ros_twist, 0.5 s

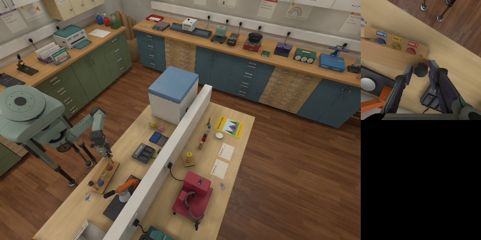R 621 94 164, 0 0 -100, -49 87 -1, 38. Base. Camera 1416 -236 1384, -30 56 -77, 88 48 1

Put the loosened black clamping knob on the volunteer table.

twist: {linear: {x: 0.000, y: 0.000, z: 0.000}, angular: {x: 0.00, y: 0.00, z: -0.01}}
gripper: {position: 0.024}
cmd_vel: {linear: {x: 0.000, y: 0.000}, angular: {z: 0.000}}
